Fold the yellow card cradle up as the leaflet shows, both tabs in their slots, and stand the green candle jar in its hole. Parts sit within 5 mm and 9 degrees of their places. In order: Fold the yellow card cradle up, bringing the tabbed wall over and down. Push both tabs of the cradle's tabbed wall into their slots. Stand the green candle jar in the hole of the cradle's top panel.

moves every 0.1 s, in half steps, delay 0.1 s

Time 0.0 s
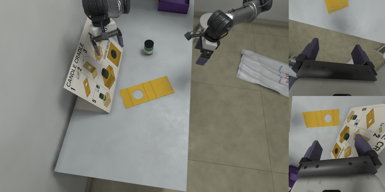C566 R464664377517592464410499456094e469672457 L565683384481597485511517598094e635656443

hold
R500496500 L500496500
R500484500e500484500 L500482500e500484500
R500466500e500466500 L500466500e500466500
R501450498e499452497 L501450498e500454500
R500446500e500452496 L500446500e499452497
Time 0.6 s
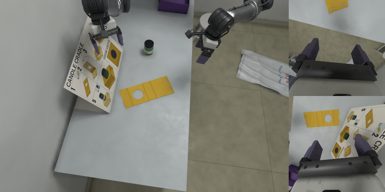C566 R464660377517592464410499456094e469669457 L565679384481597485511517598094e635653443

R500448500e500454496 L500448500e499454497
R500456500e501456498 L500456500e500456500
R500460500e500458500 L500460500e500458500
R499460502e499458502 L499460502e500458500
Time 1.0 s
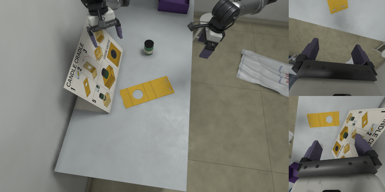C566 R464650377517592464410499456094e469659456 L566669384481597485511517598094e635643442

R500458500e500458500 L500458500e500458500
R500462500e501458503 L500462500e499458502
R500474500e501464507 L500474500e500464504
hold
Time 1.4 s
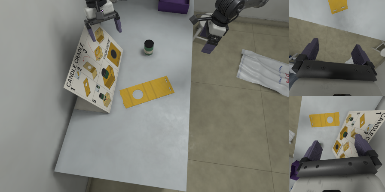C566 R464641377517592464410499456094e469650456 L566660384481597485511517598094e635635442

hold
R500500500
hold
hold
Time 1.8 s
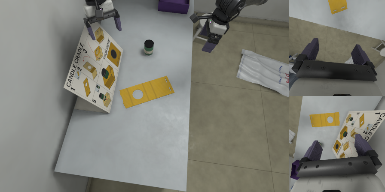C566 R464641378517592464410499456094e469648457 L565659384481597486511517598094e635632443

B501500500
B506500499
B514500498
B524500498
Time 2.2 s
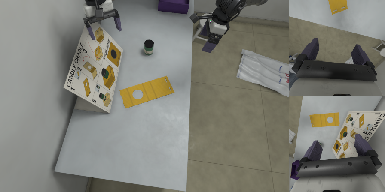C566 R464640377517592464410499456094e469648456 L565659384481597486511517598094e635632442

B533500497
B541500496
B548501495
B555501494
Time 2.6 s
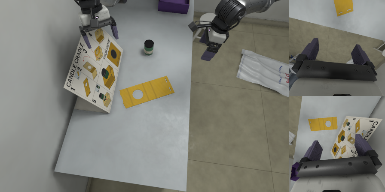C566 R461640365516592464410499457094e467648445 L562659371481597486512517598094e632632429

B561501494
B566501493
B570502493
B572502492
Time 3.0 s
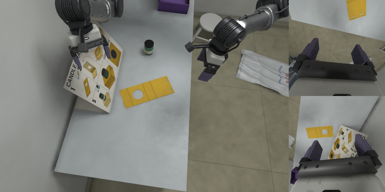C566 R455640342516592463409499458094e463648422 L557659347481597486514517598094e628632403

B574503492
B575503492
B575503492
B573504493
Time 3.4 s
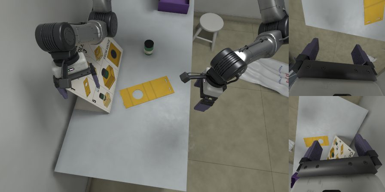C566 R448640314515592463408499460094e457648393 L550659316481597486516517597094e622632371

B569505493
B566504493
B562504493
B556504494
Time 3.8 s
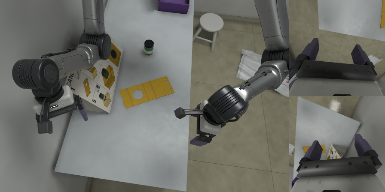C566 R442640287514592463407499462094e452648366 L544659286480597487518517597094e616632340

B549504495
B542503496
B534503496
B526502497
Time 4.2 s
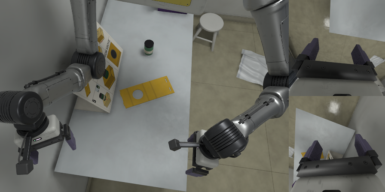C566 R436640267514592463407499464094e449648346 L538659265480597487519517597094e612632318

B517502498
hold
hold
hold
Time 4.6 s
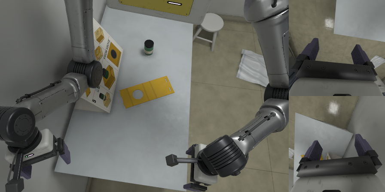C566 R435640259513592462407499464094e447648339 L537659257480597487520517597094e611632309

hold
hold
hold
hold
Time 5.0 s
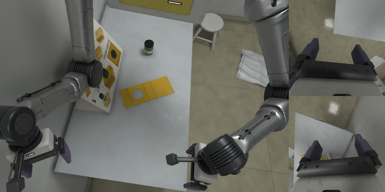C566 R435640260513592462407499464094e447648339 L537659257480597487520517597094e611632310

R514508521496494498460 L489502517504504502476
R529516543492486494460 L477502535507508504500
R548530568487478491460 L463506557511514506500
R556536582482472491500 L455510567514518508500
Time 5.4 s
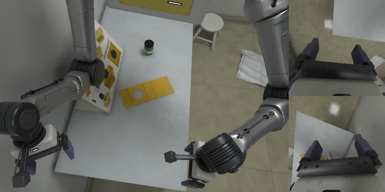C566 R438642265518590460409500459094e451653347 L533659262478597491523514596086e610634311

R560540588478468491460e532546614 L452512574515520510500
R558540587475468491460e527540623 L451514576515520510500
R557542589472470492460e529534633 L449516575515520510500
R558544587471472496460e532524639 L452518574516520508500
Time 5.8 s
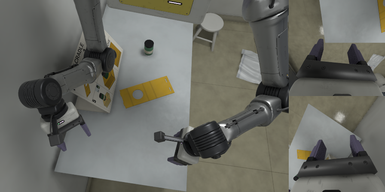C566 R449649281531582453418497442065e456660365 L525662275472596503534507594070e607637313

R558544587470474497460e529512649 L453520575516520508500
R556544586469476499460 L454522573516518508500
R554546585470476502462 L454526570516518508500
R555548588468478505500 L454526570515520510500
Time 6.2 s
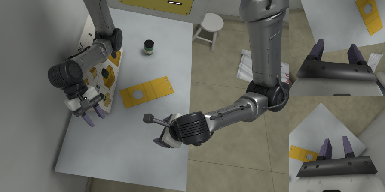C566 R462659301543569442432482429024e464662402 L514666292468593519548499588070e600644317

R555548588467480507500 L454530570515520510500
R557548589468480508500 L456532570516520508500
R553548587472482510500 L457536568516520508500
R554548585473484513500 L458536566513520509500
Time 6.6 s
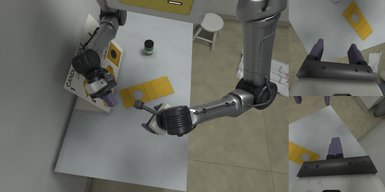C566 R474669319548558434444462426000e466652432 L505673307466588534560493579070e594649322

R556550586475484516500 L459542564513520509500
R558552587476484519500 L461544565516520508500
R557552585480484521500 L461548561516518508500
R556554586483484523500 L462550559516518508500
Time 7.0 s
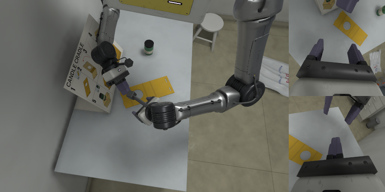C566 R484678334549553431457446428000e464643447 L498680318466582546570489570070e589652326

R557556585484482526500 L466554556514518508500
R558558583488480527500 L466556555513518509500
R558560578489480528500 L468558551513518509500
R559564577490478531500 L472562549513518509500
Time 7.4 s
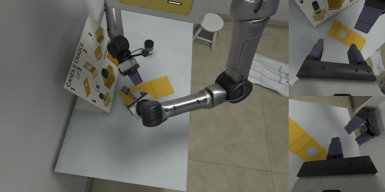C566 R496689351548554431477432431000e459634457 L490691330468575559579487559070e582656331

R556568573490476531500 L474566545512516507500
R556570570490476531500 L473568542512516507500
R551576566489476530500 L475570539512516507500
R548584559488476527500 L479570536511514508500
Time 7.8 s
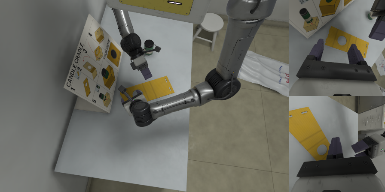C566 R508703366547559434503425434000e459632460 L485705340473567569587486548070e573659335

R541592551482478525500 L480574533510514507500
R536592544480480521500 L484572530509514505500
R525578534484484514500 L486558522507510504500
R516556522489490508500 L491540513505506503500
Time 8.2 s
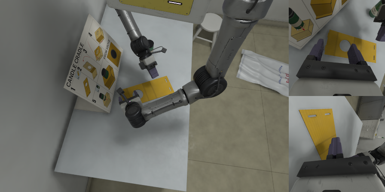C566 R518723378546559434529420448000e457640451 L480721348478559578592487536070e559660338

R508534511494496503500 L496524507
R506518506496498503500 L498516504499502502500
L499508502499502502500
hold
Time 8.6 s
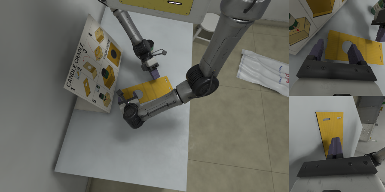C566 R520730380546557432533418453000e456643448 L479726349479557579593488534070e555659338

hold
hold
hold
R498522504 L500524500
R495540504 L501546503
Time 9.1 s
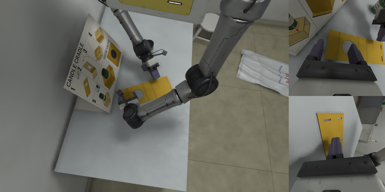C566 R520730380546558433533418453000e457643448 L479726349479557579594488533070e555659338

R495542502 L501546503
R497532501 L504530502
R502524501 L508516502
R502518501 L510508503
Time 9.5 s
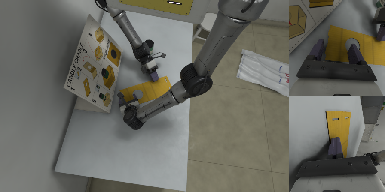C566 R519737381546557433533418453000e456647442 L480734350479557579594488533070e549659339

L512502504
R502516501 L513500505
L512496504501500498500
L510488503
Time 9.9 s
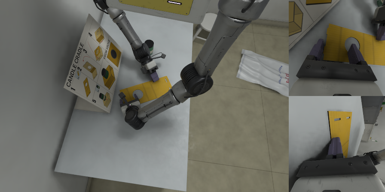C566 R519738381547556432532417454000e456648441 L481735350478557579594489534071e551659339

L513466505e543506496
L520450506e556506496
L513476505
L501516503
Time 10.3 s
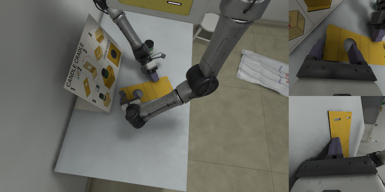C566 R519738381547556432532417454000e455648441 L482729350478557579593489534072e558660339

R497514501 L489534499
L488530498
R497514501504500502500 L490518497
L495510497
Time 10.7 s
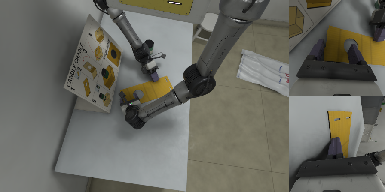C566 R519738381547556432532417454000e455648441 L481733350479557579593488534070e552659339

hold
hold
hold
L508502502502500496500
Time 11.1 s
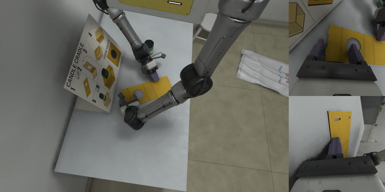C566 R519738381547556432532417454000e455648441 L480734349479557580593488534070e550659338

L514498503503498490500
L514478503507498479500
L509452500511500470460
L513438500518500466460
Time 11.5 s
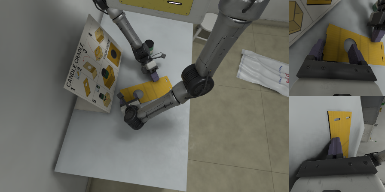C566 R519738381547556432532417454000e455648441 L481730350485556582591475534071e552659337

L518436500524496467460
L525444500530492477460
L533452502535490485460
L539462503537486495461
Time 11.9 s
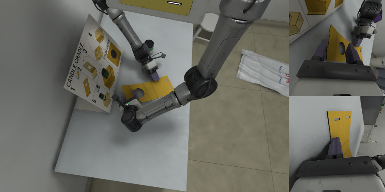C566 R520738381548556433532417454000e455648441 L485717349488541590584456531045e556659336

L538466502537482504500
L536470501534482513500
L530472498529484522500
L526478498521488529500
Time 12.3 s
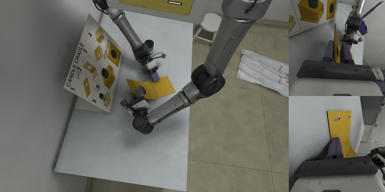C566 R520738381548556432532417454000e455648441 L491712349476521595583454531018e562660339

L521484500512490533500
L513488500503494538500
L511492501499496540500e514500503
L509494500497498539500e509500500
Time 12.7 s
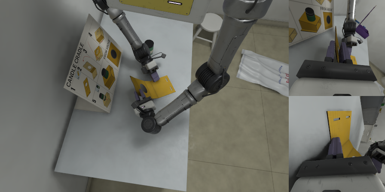C566 R520738381548556432532417454000e455648441 L494708349467508594590473533016e567661343

L510496498495498538500
L512494502495500538500
L515492501497500539500
L520490504498502542497
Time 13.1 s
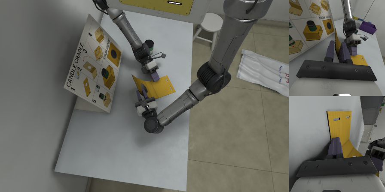C566 R520738381548556432532417454000e455648441 L496707350465500594594500535017e569661344

L527488505496502541508
L534486509497504539500
L538484509497504539500e534496491
L540484510496504541500e540492476
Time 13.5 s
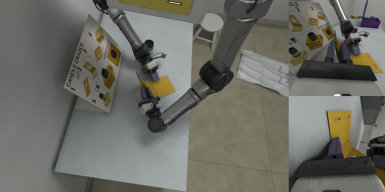C566 R520738381548556432532417454000e455648441 L502704351468492594590527533016e571662346

L542488511496506541500e535492478
L540492510499506540500e525492479
L540496510499508540500e521490473
L540498510497510539500e517490473
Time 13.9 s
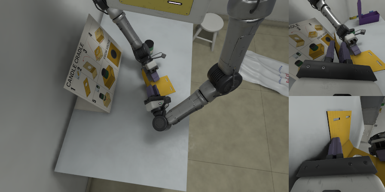C566 R520738381548556432532417454000e455648441 L510702354474485595580552530017e578660342

L540500510497510539500e514490474
L540502510497512539500e510490469
L540502510498512538500e508488464
L538504509496514537500e505486462
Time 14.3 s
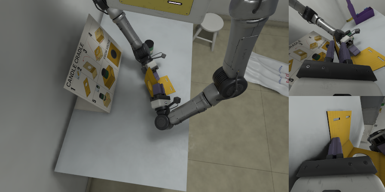C566 R520738381548556432532417454000e455648441 L518702356486481597565572524017e582658336

L535506507496514537500e498486461
L533510506495516538500e493488467
L533512506495516538500e491490470
L531514505494518537500e489490474
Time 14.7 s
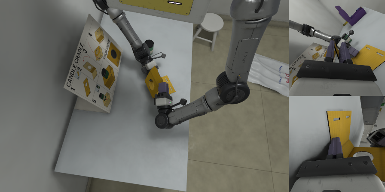C566 R520738381548556432532417454000e455648441 L526704358501481598546587517017e582656329

L529516504492518536500e489494478
L526518502493520535500e486492475
L526518502493520535500e486492475
L523518503491522534500
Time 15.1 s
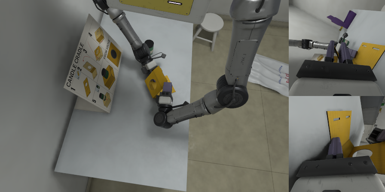C566 R520738381548556432532417454000e455648441 L532707360517486598524597509017e580654325

L523518503489522533500
L521518502488524532500
L520520504489524530500
L519520503489526530500
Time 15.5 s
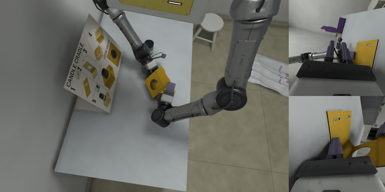C566 R520738381548556432532417454000e455648441 L537711360536501593500600499018e578653322

L517520502488524527490
L512516502491516520500
L508512502493506512500
L510512503496502512500
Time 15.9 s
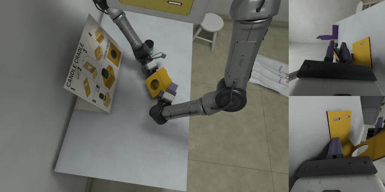C566 R520738381548556432532417454000e455648441 L540714361545511588485599495018e577653321

L512516502494502515500
L517526502491500525494
L517530502488500532495
L515530501485500537500
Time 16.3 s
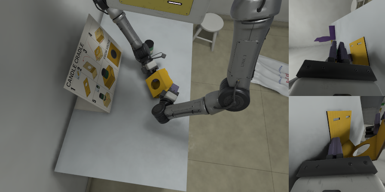C566 R520738381548556432532417454000e455648441 L542718362543521588473596490006e580652321

L510528498485500537500
L508524498485500537500
L505522496484500539500e537486495
L503520495484500539490
